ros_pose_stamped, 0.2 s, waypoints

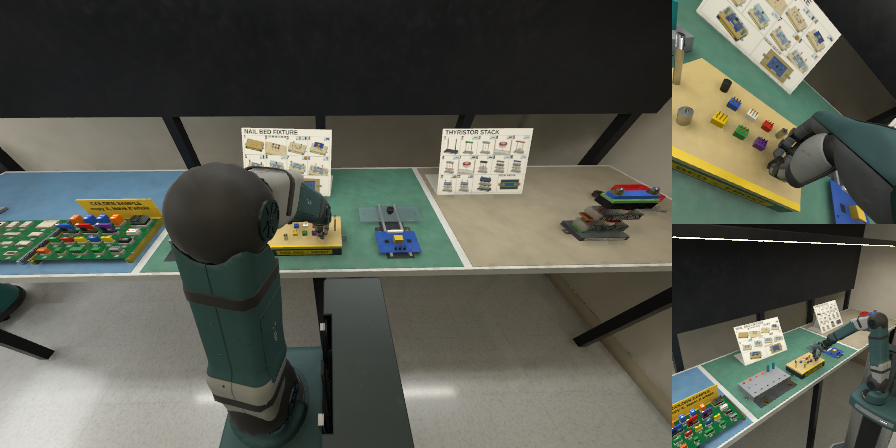R -29 -472 79, 0 0 -100, -21 -98 0, 6, tips 15 36 124, 21 59 126, 4 55 125. Base. Head -92 43. Camera -62 90 648, -2 -73 -68, -100 3 0
pose: {position: {x: -0.0295, y: -0.4716, z: 0.0794}, orientation: {x: 0.994, y: -0.107, z: -0.002, w: 0.001}}
gripper: {position: 0.0063}
thumb: {thumb_x: 0.0153, thumb_y: 0.0357, thumb_z: 0.1241}
index: {index_x: 0.0214, index_y: 0.0588, index_z: 0.1255}
middle: {middle_x: 0.0039, middle_y: 0.0550, middle_z: 0.1248}
base: {forward: 0.0000, left: 0.0000, turn_left: 0.000}
head: {pan: -1.600, tilt: 0.752}

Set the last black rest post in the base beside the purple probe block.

pose: {position: {x: -0.0295, y: -0.4716, z: 0.0753}, orientation: {x: 0.994, y: -0.106, z: 0.000, w: 0.001}}
gripper: {position: 0.0000}
thumb: {thumb_x: 0.0161, thumb_y: 0.0410, thumb_z: 0.1225}
index: {index_x: 0.0207, index_y: 0.0539, index_z: 0.1236}
middle: {middle_x: 0.0040, middle_y: 0.0538, middle_z: 0.1242}
